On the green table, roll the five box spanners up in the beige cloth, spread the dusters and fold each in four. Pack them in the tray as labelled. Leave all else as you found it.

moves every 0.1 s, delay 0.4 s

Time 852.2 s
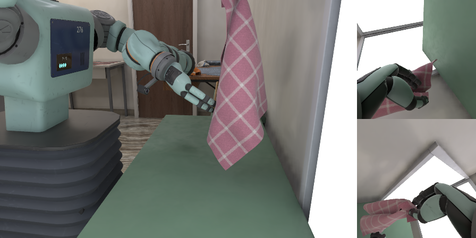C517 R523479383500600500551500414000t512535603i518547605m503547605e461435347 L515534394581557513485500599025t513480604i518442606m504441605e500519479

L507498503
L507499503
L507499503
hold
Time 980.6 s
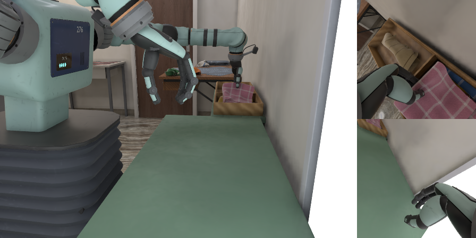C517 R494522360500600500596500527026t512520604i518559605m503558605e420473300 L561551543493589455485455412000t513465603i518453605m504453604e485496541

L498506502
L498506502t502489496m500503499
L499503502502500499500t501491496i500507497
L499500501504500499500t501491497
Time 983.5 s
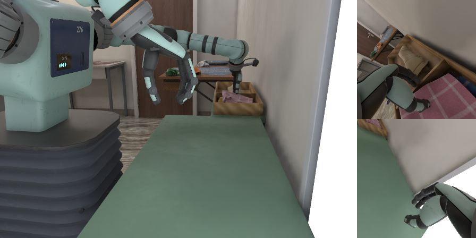C517 R494522360500600500596500527026t512520604i518559605m503559605e420473300 L562556549499600493484493401040t512487605i518434606m504434606e485498541

L495490496501500499500t500502500i500498500m500498500
L492493494502500500500t500506500i500495500m500495500
L489497490t500502500i500498500m500498500
L488499488t500506500i500494500m500494500
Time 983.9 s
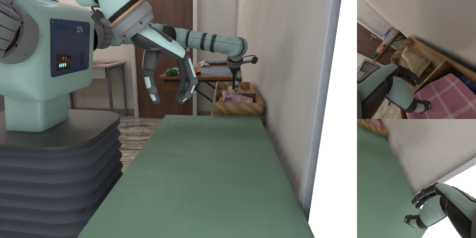C517 R494522360500600500596500527026t512520604i518559605m503559605e420473300 L560552548499600495484495401046t513490605i518431606m504431606e483496543

L488499489501500500500t500503500i500497500m500497500
L488498489t500507500i500493500m500493500
L488498489501500500500t500504500i500497500m500497500
L489499489t500507500i500494500m500493500
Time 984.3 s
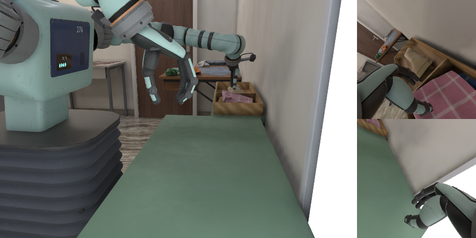C517 R494522360500600500596500527026t512520604i518559605m503559605e420473300 L557551544500600498484498401054t513494605i518427606m504427606e482494545

L489499490501500500500
L493503493
L497507497
L499509500
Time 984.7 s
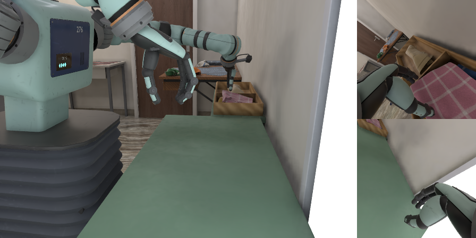C517 R494522360500600500596500527026t512520604i518559605m503558605e420473300 L551551539501600500484500401069t512502605i518419606m504420606e480493546

L499509500
L499509500
L499508500
L499508500
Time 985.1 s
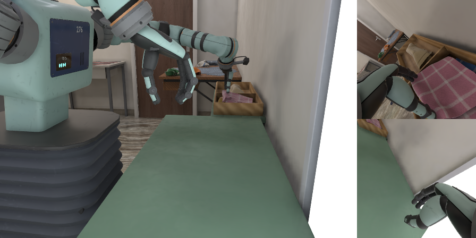C517 R494522360500600500596500527026t512520604i518559605m503558605e420473300 L550554537501600500484500401076t512505605i518417606m504416606e480494546

L499508500t500497501i500501500
L499504500t500493502i499504501m500502500
L499500500t500489502i499506501m500503500
Lt500489501i500506501m500504500
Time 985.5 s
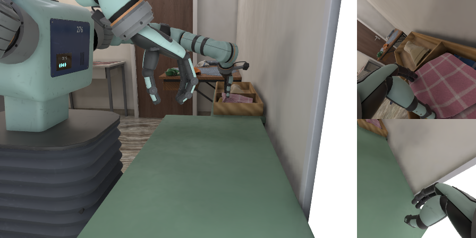C517 R494522360500600500596500527026t512520604i518559605m503559605e420473300 L550558537500600500484500401076t512505605i518417606m504416606e480496546

Li500505501
Lt500498500i500501500m500501500
L499499500t500503499i500499499
L499500500t500505499i500497499m500499500
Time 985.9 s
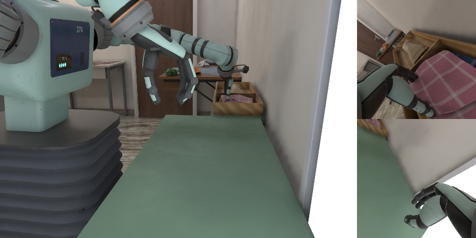C517 R494522360500600500596500527026t512520605i518559605m503559605e420473300 L550560537500600500484500401062t513495607i517422607m504419606e480497546

L499501500t500506499
L499501500
L499500500t500504499i500498499
hold
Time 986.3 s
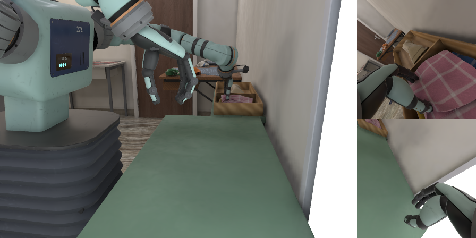C517 R494522360500600500596500527026t512520605i518559605m503559605e420473300 L550560537501600500484500401061t512495606i517422606m504420606e480497546

L499500500
L499501500
L499501500
L499501500
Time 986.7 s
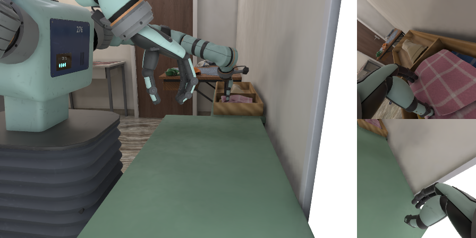C517 R494522360500600500596500527026t512520605i518559605m503559605e420473300 L550561537501600500484500401067t512500605i517420606m504419606e480497546

hold
hold
L499500499
hold
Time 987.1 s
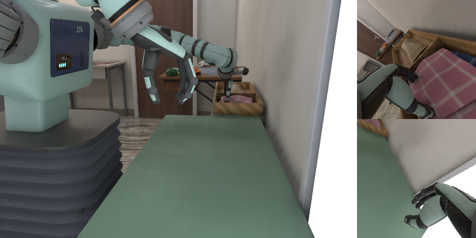C517 R494522360500600500596500527026t512520604i518559605m503558605e420473300 L550562537501600500484500401068t512500605i517420605m504419606e481498545

L499500500
L499500500
L499500500
hold
hold
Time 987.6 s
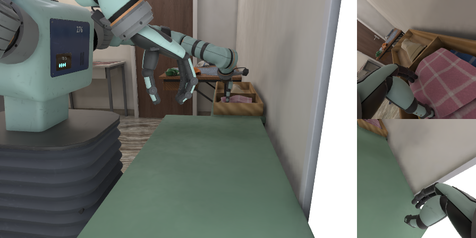C517 R494522360500600500596500527026t512520604i518559605m503559605e420473300 L550563537501600500484500401068t512501605i517420605m504419606e481498545

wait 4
L499499500
L499500500
hold
L499500500
hold
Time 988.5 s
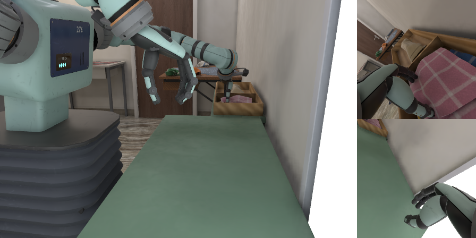C517 R494522360500600500596500527026t512520604i518559605m503559605e420473300 L550563537501600500484500401068t512501605i517420605m504419606e481498545

L499500500
hold
L499500500
hold
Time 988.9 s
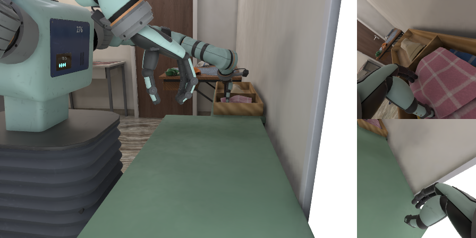C517 R494522360500600500596500527026t512520604i518559605m503559605e420473300 L550563537501600500484500401068t512501605i517420605m504419606e481499545

L499500500
hold
L500500500
hold
L499500500
hold
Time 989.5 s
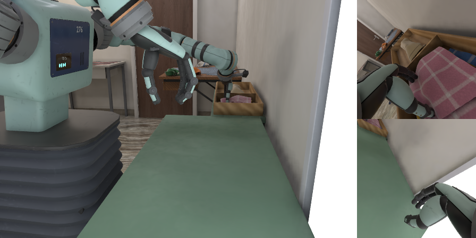C517 R494522360500600500596500527026t512520604i518559605m503559605e420473300 L550564537501600500484500401068t512501605i517420605m504419606e481499545

hold
L499498500
L499493500t501501500
L499488500t501502500i500498500m500499500
L499485500t500504500i500497500m500497500
L499484501
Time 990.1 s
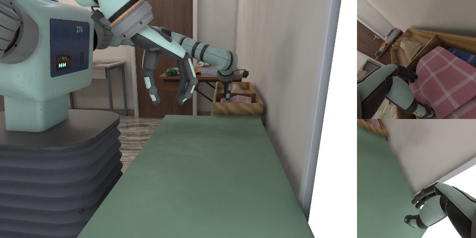C517 R494522360500600500596500527026t512520605i518559605m503559605e420473300 L550564537500600500484500401068t512501605i517420605m504419606e481499545

L500484501500500501500t500503500i500498500m500497500
L499484500
L499485500
L499486500
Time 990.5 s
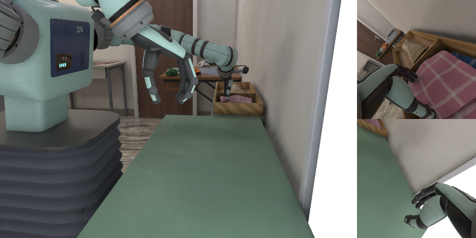C517 R494522360500600500596500527026t512520605i518559605m503559605e420473300 L550558537500600500484500401075t512505605i517416605m504417606e480496546

L499491500
hold
L499498500
hold
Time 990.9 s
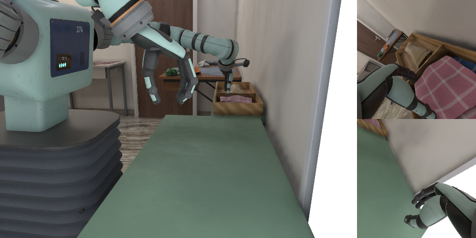C517 R494522360500600500596500527026t512520604i518559605m503558605e420473300 L550553537500600500484500401078t512506605i518415605m504416606e480494546

L499497499499500500500t500502500i500498500m500498500
L498488495498501500500
L498479490496503500500t500503499i500498499m500497499
L498476488495504501500
L498476488496504501500t500503499i500497499m500497500
L498476488496504501500
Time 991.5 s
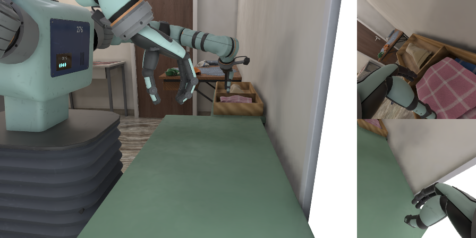C517 R494522360500600500596500527026t512520604i518559605m503558605e420473300 L550551537499600499484499401080t512507604i518414605m503414606e480492547

L498476487495504501500
L499479482495506501500
L500482475494510502500
L500484473494511503500
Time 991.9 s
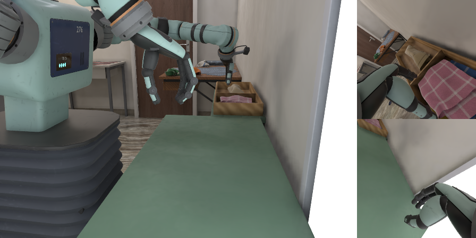C517 R494522360500600500596500527026t512520604i518559605m503559605e420473300 L549540531498600492477492403080t512510603i518412605m503411605e479488547

L500484473495511502500
L500483472494511502500
L500484474494510502500
L499490484497506501500
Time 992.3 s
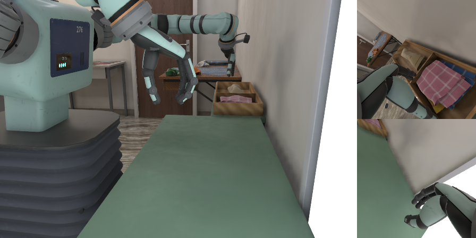C517 R494522360500600500596500527026t512520605i518559605m503559605e420473300 L549532520494599484465483408080t512511603i518410604m503410606e480485546

L499496495499502500500
hold
hold
hold
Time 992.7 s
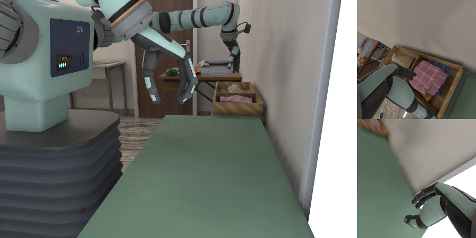C517 R494522360500600500596500527026t512520604i518559605m503559605e420473300 L550527510489597479453476415080t512511603i518410604m503410606e483483543

hold
R498498500500501500500t500497500i500503500m500504500 L491496495501507499500
R497498500500502501500t500498500i500502500m500502500 L484493489502514498500
R496497501500502501500t500494500i500506500m500506500 L482492488502516498500
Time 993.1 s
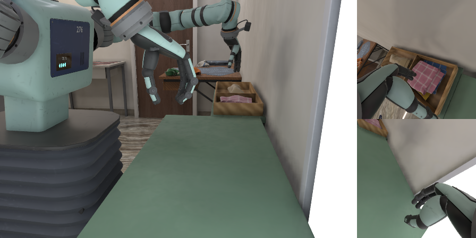C517 R494522360500600500596500527026t512520604i518559605m503558605e420473300 L550527510489597479453476415080t512511603i518410604m503410606e483483544

R496497501500502500500t500498500i500502500m500502500 L482493488501516499500
R497498501499502501500t500493500i500506500m500506500 L482493488501516499500
R498498500499502501500t500498500i500501500m500502500 L483493488502516498500
R498498500500502501500t500493500i500506500m500506500 L483493487502515498500
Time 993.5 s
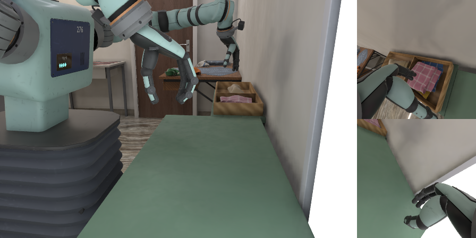C517 R493521360499600500597501525032t512517605i518562605m503562605e420473300 L544525506488598483439479424080t512511603i518410604m503410606e479482546

R497498501500502501500t501498500i500502500m500501500 L482493487502515499500
R496498501500502501500t501493500i500507500m500506500 L482493488501516499500
R497497500500503500500t500498500i500502500m500502500 L482494488501516499500
R497497500t500493500i500506500m500507500 L482495489501516498500
